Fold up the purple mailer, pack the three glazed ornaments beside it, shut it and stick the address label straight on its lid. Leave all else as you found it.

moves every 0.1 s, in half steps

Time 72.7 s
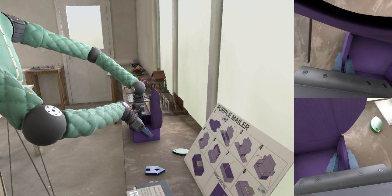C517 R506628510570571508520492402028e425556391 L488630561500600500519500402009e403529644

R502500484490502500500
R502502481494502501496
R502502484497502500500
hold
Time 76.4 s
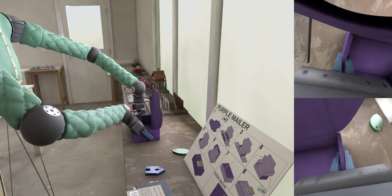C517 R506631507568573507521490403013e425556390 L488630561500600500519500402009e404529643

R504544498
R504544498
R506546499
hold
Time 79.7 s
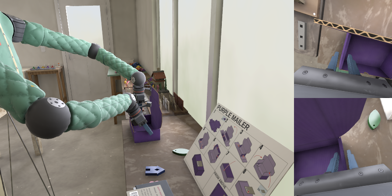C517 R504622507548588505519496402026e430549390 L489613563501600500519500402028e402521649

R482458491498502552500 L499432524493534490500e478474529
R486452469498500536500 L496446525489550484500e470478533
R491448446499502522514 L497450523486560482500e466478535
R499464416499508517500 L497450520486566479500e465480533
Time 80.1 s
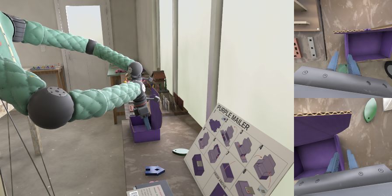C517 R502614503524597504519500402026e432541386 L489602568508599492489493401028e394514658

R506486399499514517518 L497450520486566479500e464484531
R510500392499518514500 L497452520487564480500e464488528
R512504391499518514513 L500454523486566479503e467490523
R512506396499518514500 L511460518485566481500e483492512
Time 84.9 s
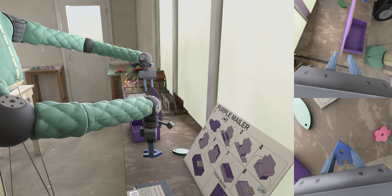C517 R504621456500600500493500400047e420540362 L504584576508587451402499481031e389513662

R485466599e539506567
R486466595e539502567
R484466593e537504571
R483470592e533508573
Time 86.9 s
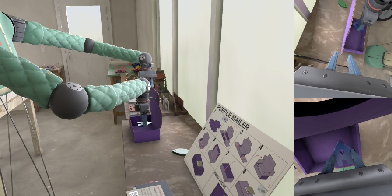C517 R496617520500600500519500402047e438543408 L504585576508587451402499481031e389513662

R497556498
R498568499
R501564498
R497544498
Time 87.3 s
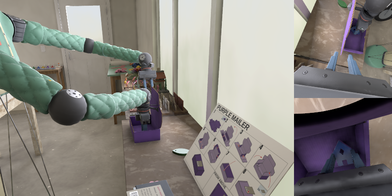C517 R496631520500600500519500402047e435550411 L505584576508587451402499481031e389513662

R497522498e499508522
R498506499 L497496498
R498500499500500500510
hold
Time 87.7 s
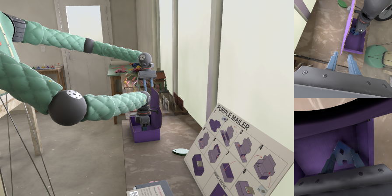C517 R496634520500600500519500402047e434551412 L504584576508587451402499481031e389513662

hold
hold
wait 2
R497474498
R500448497
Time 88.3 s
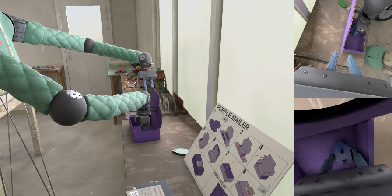C517 R496633520500600500519500402057e435550411 L505585576508587451402499481031e389513662

R503424492
R508414486e519464492
R525420471e518462489
R544434456500502500505e514468488
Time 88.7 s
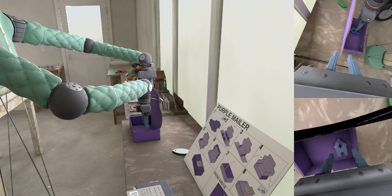C517 R499616517501600500519500402057e438542406 L504585576508587451402499481031e389513662

R556462442502510501500e507478490
R565486434502518501509e503486492
R566498430500520500500
R567502428498518499505
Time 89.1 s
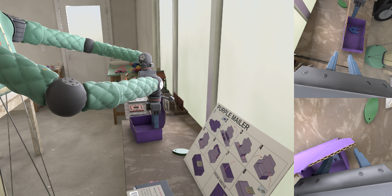C517 R511611505500600500510500400066e439538401 L505585576508587451402499481031e389513662

R568502431500518500500
R568504431500518500500
R565514431501514498500
R561526436500512497500
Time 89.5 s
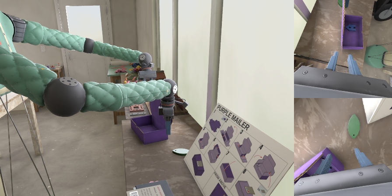C517 R528614489500600500496500400071e439538399 L504585576508587451402499481031e389513662

R559540439e508504542
R552548449500502500503e508506552
R540544457e507510550
R525530471e505510546
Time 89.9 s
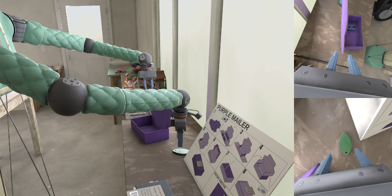C517 R540624477499600500492500400074e439538403 L505585576508587451402499481031e389513662

R512514484
R503504492
hold
hold
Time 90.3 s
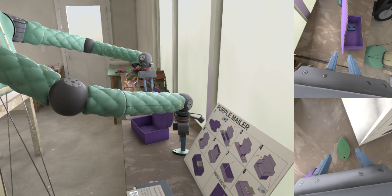C517 R542626475500600500492500400074e439539404 L504585576508587451402499481031e389513662

hold
R497512498
R496526499500498500497
R496532499
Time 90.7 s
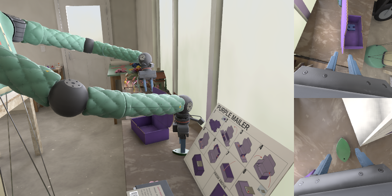C517 R542629475500600500492500400074e439541406 L504585576508587451402499481031e389513662

R497530498
R497520498
R498508499
R498502499
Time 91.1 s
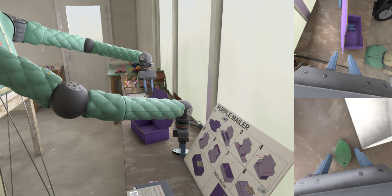C517 R542635475500600500493500400071e438543408 L505585576508587451402499481031e389513662

hold
R497496498
R497496498501500498466
hold
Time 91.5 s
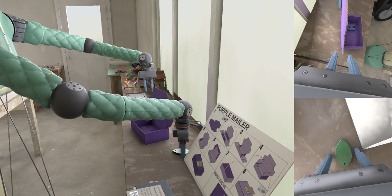C517 R541635475500600500493500400071e438543408 L504585576508587451402499481031e389513662

hold
hold
hold
hold
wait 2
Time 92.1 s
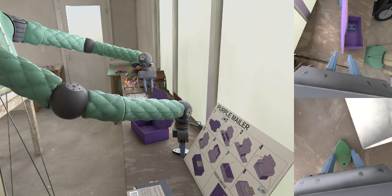C517 R541635475500600500493500400047e438543408 L505585576508587451402499481031e389513662

R494472498
R488446496
R466428495e506476469
R441422495
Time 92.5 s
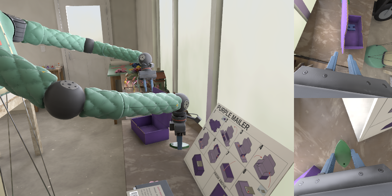C517 R536624475501600500493500400047e438540400 L505585576508587451402499481031e389512662

R423426502
R416440514500496503500
R423458542499472502500
R438474568499446502500e514492528
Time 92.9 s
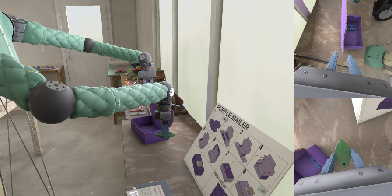C517 R522613479501600500502500400047e435537387 L504584576509587451402499481031e388513662

R445484589499440502500e522492550
R451490594500446500500e521500561
R459492594502468501500e518508572
R464492593502490501500e518510579
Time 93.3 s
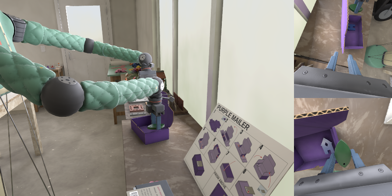C517 R511611502500600500539500408047e438536396 L505585576508587451402498481031e389513662

R465496599e516514588
R466496600e514514594
R468496601e511512594
R469498597e509510594
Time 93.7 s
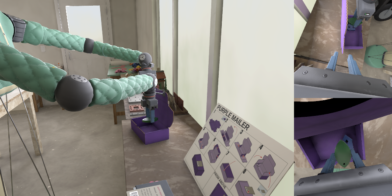C517 R504611524500600500539500408047e441538412 L504585576508587451402499481031e389513662

R472502597e505512599
R474506591e500514598
R482516569e497514583
R492520544501498498500
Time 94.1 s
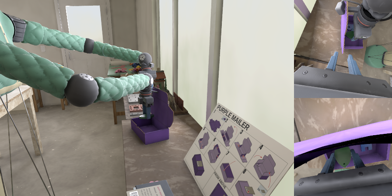C517 R500615542500600500539500408047e442540429 L504585576508587451402499481031e389513662

R497512518
R496504505
R498498499
hold
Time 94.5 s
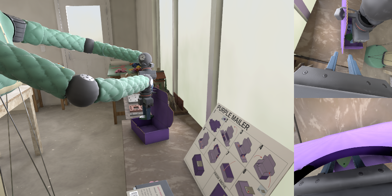C517 R499616544500600500539500408047e441541432 L504585576508587451402499481031e389513662

hold
hold
R498528499
R498558499
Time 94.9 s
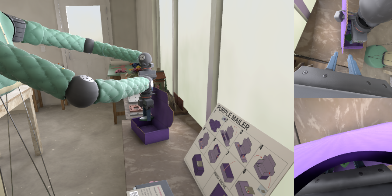C517 R500621544500600500539500408047e441543433 L504585576509587451402499481031e389513662

R496572499
R498564499e486524542
R498546496
R500520497
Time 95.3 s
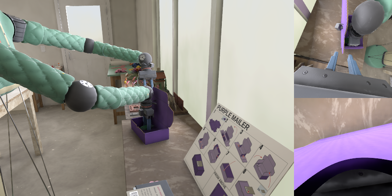C517 R500634544500600500539500408047e438548436 L505585576508587451402499481031e389512662

R498504499
R498500499500500500510
hold
hold
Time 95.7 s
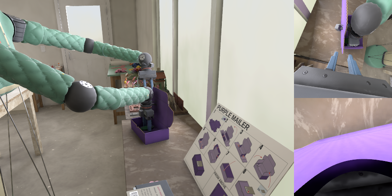C517 R500635544500600500539500408057e437549437 L504585576508587451402499481031e389513662

hold
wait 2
R497472498
R497444498
R498418489
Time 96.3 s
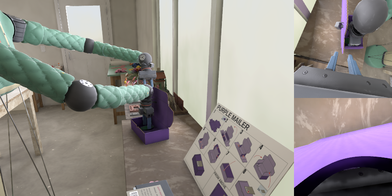C517 R500629544500600500540500408057e438547435 L505585576508587451402499481031e389513662

R498408476e519464479
R500414450e517466458
R501438426500498500503e511476443
R504466405500484500500e503484430
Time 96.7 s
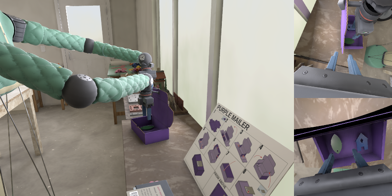C517 R500612534501600500540500408057e442540422 L504585576508587451402499481031e389513662

R506486396499470502506e497488428
R504498392499468502500e492492428
R503500394500472500500e489492429
R503500397500474500500e488490430
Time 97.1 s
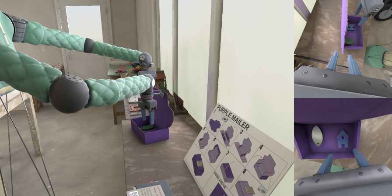C517 R501611512501600500559500419063e440536401 L505584576508587451402499481031e389512662

R504500395500474500504e486490432
R504500392500474500500e482490434
R504500395499474502503e480490437
R506500394499474502500e479488439
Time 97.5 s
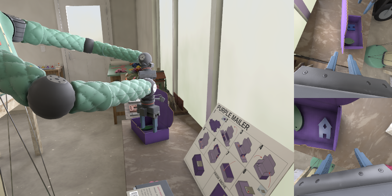C517 R503611492501600500572499431070e435533383 L504584576508587451402499481031e389513662

R504500395500474500500e478488440
R504498395500474500500e476486442
R504500392500474500504e475486443
R504500392500474500500e476484446
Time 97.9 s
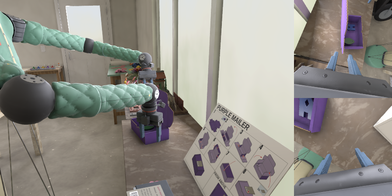C517 R504612465501600500586499449074e428529366 L504585576508587451402499481031e389513662

R503500397500474500503
R504500395500472500500
R503502397500474500500
R504510395500476500500
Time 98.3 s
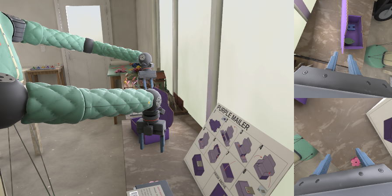C517 R505613446501600500594500466077e421525352 L504585576508587451402499481031e389513662

R505522398500480500500e477496470
R504540405500488500500e480504480
R503550417e484516491
R501548436
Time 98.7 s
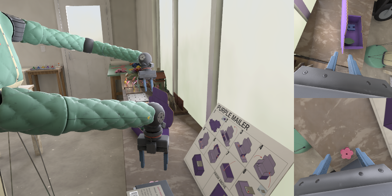C517 R507621422500600500597500478077e414525344 L504584576508587451402499481031e389513662

R501534456
R500516477
hold
R498498499
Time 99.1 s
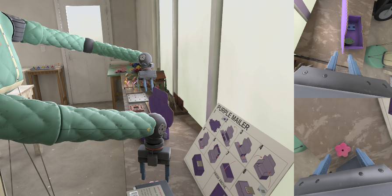C517 R507626416500600500597500478077e412526343 L505585576508587451402499481031e389513662

hold
hold
hold
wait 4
R498512499
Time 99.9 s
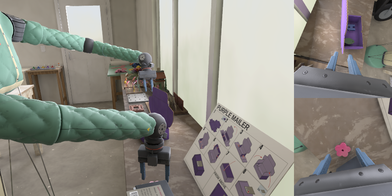C517 R507627416500600500597500477077e412526343 L504585576508587451402499481031e389513662

R498528499
R497534498
R497530498
R497520498
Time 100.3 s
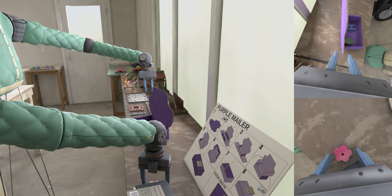C517 R507634416500600500597500477077e412530345 L505585576508587451402499481031e389513662

R498510499
R498502499
hold
R498498499500500500464
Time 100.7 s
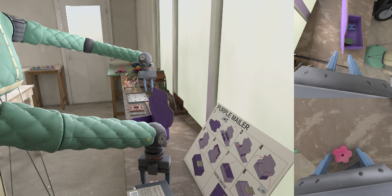C517 R507635416500600500597500477077e412531346 L504584576508587451402499481031e389513662

hold
hold
hold
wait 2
R497474500
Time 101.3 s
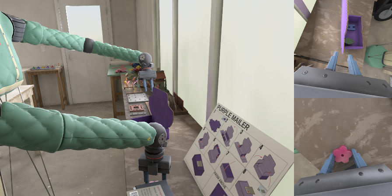C517 R507635416500600500597500477053e412531346 L505585576508587451402499481031e389513662

R497450508e515480504
R497442538e525482517
R491448571
R489460590
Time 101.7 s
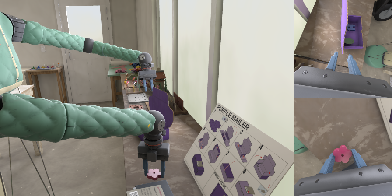C517 R506625424500600500597500477053e415527346 L504584576509587451402499481031e389513662

R489470597
R490474598
R490474598e546510565
R490474596500500500500e546504565
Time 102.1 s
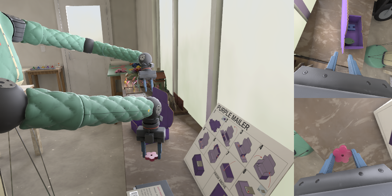C517 R505619446500600500597500477053e422528356 L505585576508587451402499481031e389513662

R489472597
R489474597
R489474597
R489476597e539508577
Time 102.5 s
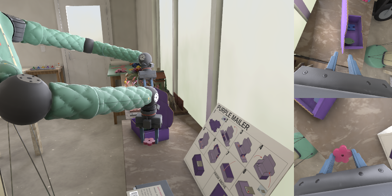C517 R503614468500600500597500477053e429529368 L504585576508587451402499481031e389513662

R490480598500498500500e539504580
R489486600500496500500
R489494597500494500500
R490494598501494498500
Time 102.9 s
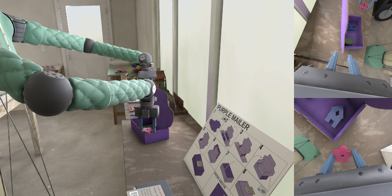C517 R501612490500600500598500480053e437530383 L505585576508587451402499481031e389513662

R488496599501494498500
R489498597500494500500e526510595
R489498600500492500500e525506602
R489500597501494498500e519510600
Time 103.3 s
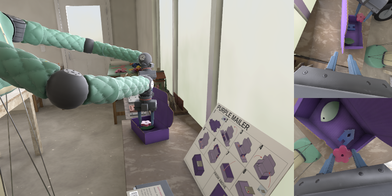C517 R499612513500600499599500485053e442532402 L504585576508587451402499481031e389513662

R489506594501494498500
R491516571
R496520542
R497514518
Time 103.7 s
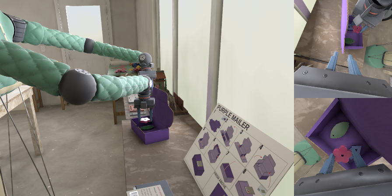C517 R498615528500600500599500488053e443535416 L505585576508587451402499481031e389513662

R496504505
hold
hold
R498498499
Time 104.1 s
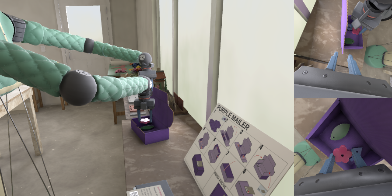C517 R498616530500600500599500488053e443535417 L504584576508587451402499481031e389513662

hold
hold
hold
R498494496 L498496496
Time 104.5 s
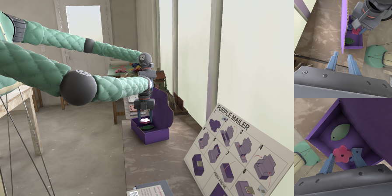C517 R498617530500600500599500488053e443535417 L504585576508587451402499481031e389513662

R496494495
L498496496
hold
hold
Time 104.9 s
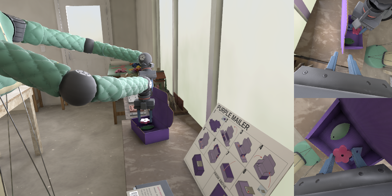C517 R497616529500600500599499488053e443535417 L505585576508587451402499481031e389513662

hold
R498528499
R498558499
R498572496e488534536
